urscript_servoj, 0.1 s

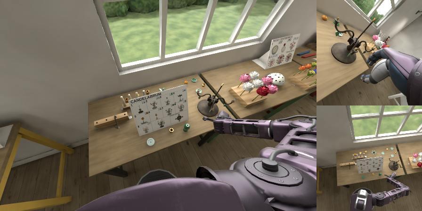R joints 39 72 -92 101 -1 -67 128, 382 -454 200, 14 -22 -97, 62 -74 26, 36, tips 13 15 105, 20 64 105, 5 64 105, -9 34 55, -18 33 50. Torso joints 929. Base. Camera 121 -18 839, 56 -11 -82, -19 -98 0
servoj([0.6725, 1.2644, -1.6075, 1.7598, -0.0154, -1.1676, 2.2269])
rq_move(140)
set_thumb([0.013, 0.015, 0.105])
set_index([0.020, 0.064, 0.105])
set_middle([0.005, 0.064, 0.105])
set_ring([-0.009, 0.034, 0.055])
set_little([-0.018, 0.033, 0.050])
set_torso([0.929])
set_base([0.000, 0.000, 0.0000])

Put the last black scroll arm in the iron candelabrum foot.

servoj([0.6747, 1.2625, -1.6070, 1.7697, -0.0140, -1.1817, 2.2229])
set_index([0.020, 0.064, 0.106])
set_little([-0.017, 0.033, 0.049])
set_base([0.000, 0.009, 0.0090])
